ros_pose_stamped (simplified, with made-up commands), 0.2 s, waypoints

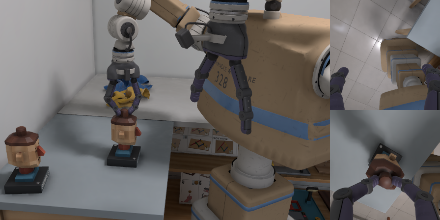R 321 -226 945, 0 0 -100, -100 6 0, 18, tips 0 -17 145, 0 17 146. L 298 178 1098, 0 0 -100, 0 -100 0, 126, tips 0 75 146, 0 -74 147. Base. Camera 623 589 1299, -44 -82 -37, -89 46 4
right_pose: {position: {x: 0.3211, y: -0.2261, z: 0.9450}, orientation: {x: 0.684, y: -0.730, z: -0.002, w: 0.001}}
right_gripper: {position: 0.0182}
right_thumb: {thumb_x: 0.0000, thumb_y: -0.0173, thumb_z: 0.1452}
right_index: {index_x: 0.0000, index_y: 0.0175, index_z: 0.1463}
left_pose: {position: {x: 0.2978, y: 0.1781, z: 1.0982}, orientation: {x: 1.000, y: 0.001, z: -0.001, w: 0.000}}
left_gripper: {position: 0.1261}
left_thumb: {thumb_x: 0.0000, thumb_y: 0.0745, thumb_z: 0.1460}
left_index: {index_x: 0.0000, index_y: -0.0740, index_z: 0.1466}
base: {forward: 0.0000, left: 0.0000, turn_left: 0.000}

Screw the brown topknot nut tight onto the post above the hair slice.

right_pose: {position: {x: 0.3219, y: -0.2254, z: 0.9458}, orientation: {x: 0.475, y: -0.880, z: 0.001, w: 0.000}}
right_gripper: {position: 0.0037}
right_thumb: {thumb_x: 0.0000, thumb_y: -0.0034, thumb_z: 0.1396}
right_index: {index_x: 0.0000, index_y: -0.0057, index_z: 0.1365}
left_pose: {position: {x: 0.2978, y: 0.1788, z: 1.0982}, orientation: {x: 1.000, y: 0.001, z: 0.000, w: 0.001}}
base: {forward: 0.0003, left: -0.0002, turn_left: 0.001}
